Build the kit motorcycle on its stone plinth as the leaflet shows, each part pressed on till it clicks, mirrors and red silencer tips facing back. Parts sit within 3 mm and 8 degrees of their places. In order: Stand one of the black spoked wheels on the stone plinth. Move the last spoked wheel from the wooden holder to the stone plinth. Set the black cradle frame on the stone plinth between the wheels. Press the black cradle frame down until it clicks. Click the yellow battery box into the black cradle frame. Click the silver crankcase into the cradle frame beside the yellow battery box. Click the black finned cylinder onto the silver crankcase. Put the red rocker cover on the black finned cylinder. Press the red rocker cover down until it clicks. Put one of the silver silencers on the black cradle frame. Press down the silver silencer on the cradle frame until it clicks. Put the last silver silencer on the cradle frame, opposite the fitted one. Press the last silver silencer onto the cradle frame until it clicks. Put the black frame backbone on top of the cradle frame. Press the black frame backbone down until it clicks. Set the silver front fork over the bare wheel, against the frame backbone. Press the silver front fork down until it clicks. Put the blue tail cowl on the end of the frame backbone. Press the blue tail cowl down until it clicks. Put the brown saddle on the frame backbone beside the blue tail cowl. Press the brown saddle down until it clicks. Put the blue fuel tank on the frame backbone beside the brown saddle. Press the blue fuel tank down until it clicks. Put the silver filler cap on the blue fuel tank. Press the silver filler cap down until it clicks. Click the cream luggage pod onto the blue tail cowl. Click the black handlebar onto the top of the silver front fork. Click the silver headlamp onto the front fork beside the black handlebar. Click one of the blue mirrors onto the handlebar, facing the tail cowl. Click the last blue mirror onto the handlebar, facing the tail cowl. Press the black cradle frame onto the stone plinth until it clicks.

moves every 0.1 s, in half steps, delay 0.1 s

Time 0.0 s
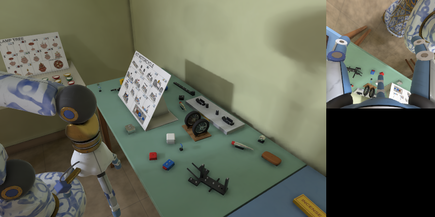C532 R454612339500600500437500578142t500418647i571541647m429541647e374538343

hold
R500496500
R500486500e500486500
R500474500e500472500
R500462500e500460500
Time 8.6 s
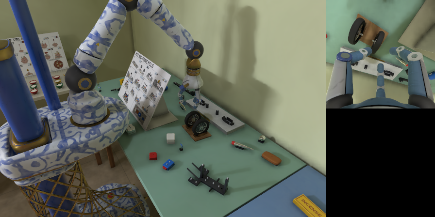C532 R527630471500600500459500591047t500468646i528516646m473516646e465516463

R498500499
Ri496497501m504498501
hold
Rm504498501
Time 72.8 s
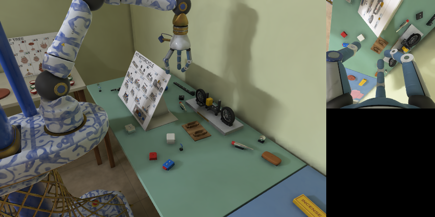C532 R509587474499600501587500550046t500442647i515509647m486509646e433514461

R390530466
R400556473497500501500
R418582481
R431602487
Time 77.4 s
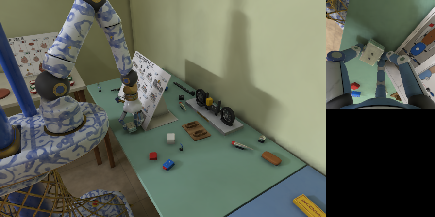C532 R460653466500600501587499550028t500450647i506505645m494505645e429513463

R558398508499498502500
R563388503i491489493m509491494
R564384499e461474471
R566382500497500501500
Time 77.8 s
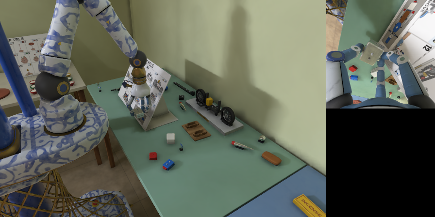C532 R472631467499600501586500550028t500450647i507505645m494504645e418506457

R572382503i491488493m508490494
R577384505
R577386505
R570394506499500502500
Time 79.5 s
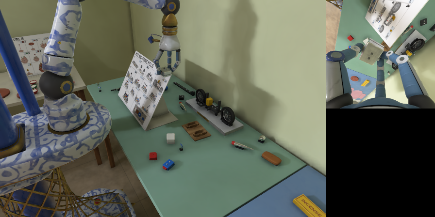C532 R504588474498600500586501551028t500449647i507504645m494503645e428506460

B538509500
B538509500
B536509500
Ri494489494m504491496 B530508500
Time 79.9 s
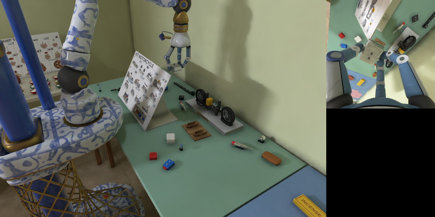C532 R515588485498600500586502551028t500449647i507503645m494503645e440506471

B523506500
B513503500
hold
hold
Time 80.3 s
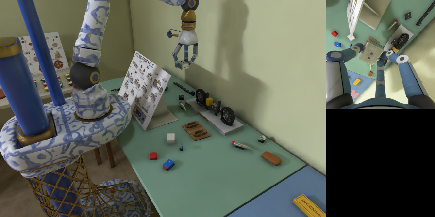C532 R522588491498600500586502551028t500449647i507503645m494503645e445506476

hold
hold
hold
hold
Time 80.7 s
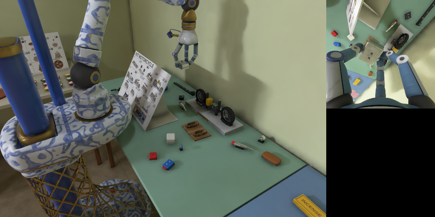C532 R522588490498600500586502551028t500449647i507503645m494503645e445506476

R506506501
R517516501
R530530501
R543544503
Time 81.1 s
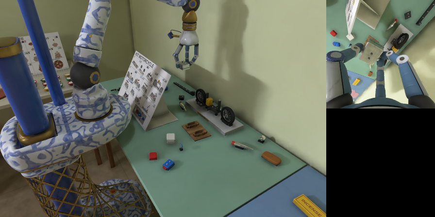C532 R524590491498600500586502551028t500449647i507503645m494503645e448509478

R555554506
R564562506500498500500
R566566505
R566566505500500500500
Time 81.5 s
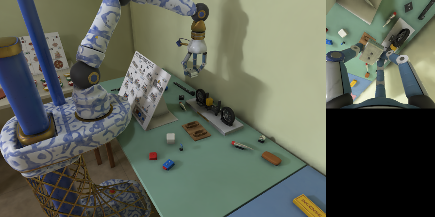C532 R534600492497600500586502551028t500449647i507503645m494503645e458516483

R565566506
R565566506
R566566505
R566566505501498498500
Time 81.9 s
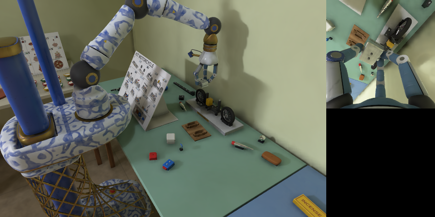C532 R549616493496600499586504551028t500449647i507503645m494503645e475532486

R562568505
R553572505
R538572504501500498500e540570503
R525572503
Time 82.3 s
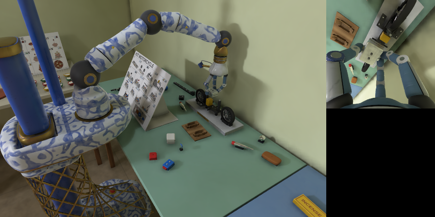C532 R561630494496600499586504551028t500449647i507503645m494503645e486548485

R514564502
R506552501
R500532500
R500516500500500500500
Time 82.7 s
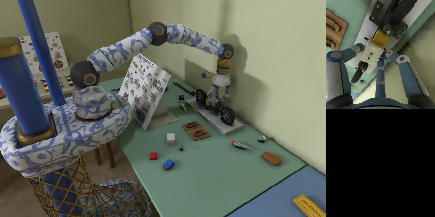C532 R564643494496600499586503551028t500449647i507503645m494503645e489555486

hold
R500502500
hold
hold
R502504501498500499500
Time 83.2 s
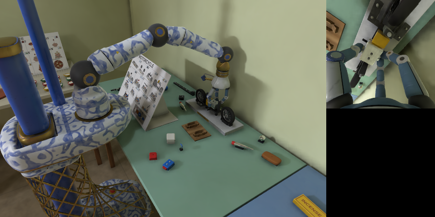C532 R564644495496600499586504551028t500449647i507503645m494503645e489556486

R502508501
R502510501498500499500
R500508500
R500506500
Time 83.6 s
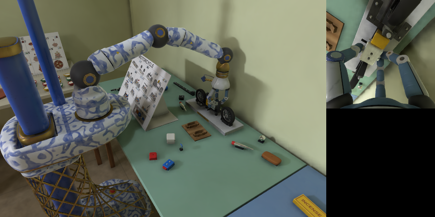C532 R564646495497600498586504551028t500449647i507503645m494503645e490557486

R500506500
R500506500
R500508500
hold
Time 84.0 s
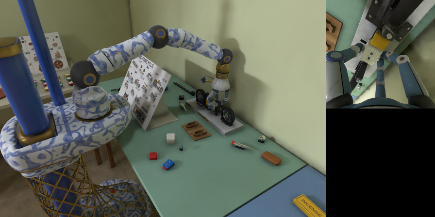C532 R564647495497600498586504551028t500449647i507503645m494503645e490558486

hold
Rt500527494i487485489m512486490
Rt500532492i482483484m517484485
R498506499t500533491i481482483
Rt500529493i482482484
R500510500t500529493m516483485
R500512500
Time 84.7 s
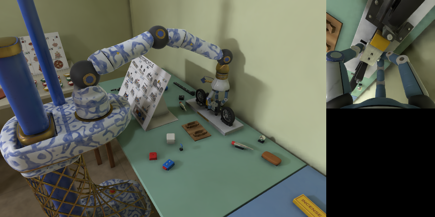C532 R564647495497600498586504551026t500450646i506503645m495503645e490558486

R500516500
R500522500
R498526499i484482485m515484487
R498528499t500529494i475486479m524487479
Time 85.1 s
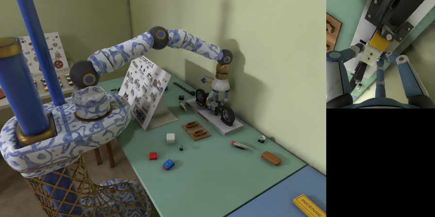C532 R564648495497600498586504551026t500449646i506503644m495502644e490559486

R498528499
hold
hold
R500514500t500526496i479487483m521488484
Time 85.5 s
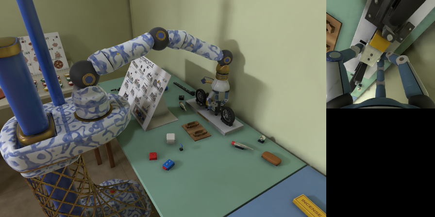C532 R564648494496600497586505551026t500450645i505504644m495503643e491560486

R500504500t500521498i483490488m516490489
R500500500t500517499i487491491m513492492
R500496500t500515499i489493493m511493493
R500494500t500513499i491493494m509494494
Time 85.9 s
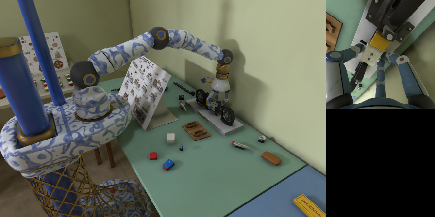C532 R564648494496600498586505551027t500450646i505504645m494504644e490559486

R500492500t500512499i492494494m508495495
Rt500511499i493494495m507495495
Rt500510499i493495495m507495496
Rt500509499i494495495m506495496
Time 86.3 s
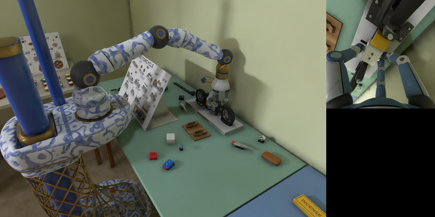C532 R564647494497600498586504551028t500449646i506505645m494505645e490558486

Ri494495496
Rt500493500i503500500m497500500
hold
Rt500493500
Rt500493499i502500500m498501500
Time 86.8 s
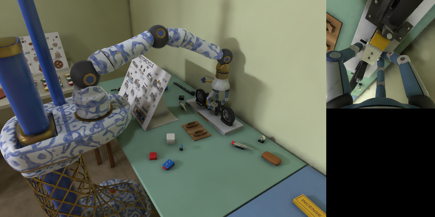C532 R564647495497600498586503551034t500444646i508505645m492505645e490557486

Ri503501500m497501500
Rt500497500
Ri503502501m497502501
Ri504502501m496502501
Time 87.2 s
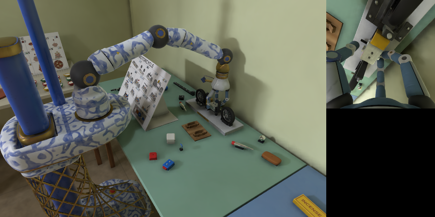C532 R564647494497600498586504551042t500438646i511506645m489506645e490557486

Rt500499500i504502501m496502501
Rm497502501
Rt500499501
hold
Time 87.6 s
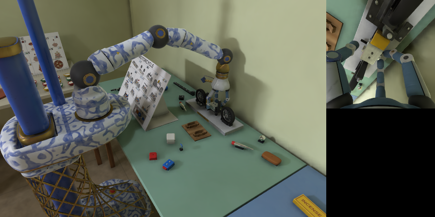C532 R564647494497600498586504551049t500437647i515508646m485509646e490557486

hold
R500492500t500501500
R500482500
R500460500
R497440501
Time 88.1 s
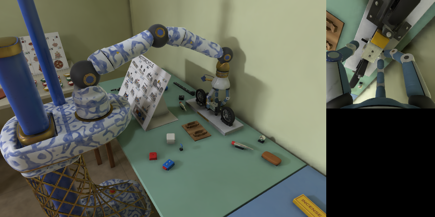C532 R564643495497600498586504551048t500438647i515508646m485509646e489555486

R493420506500496500500
R484414515500492500500
R468430536500482500500
R448460555502470501500e455454530
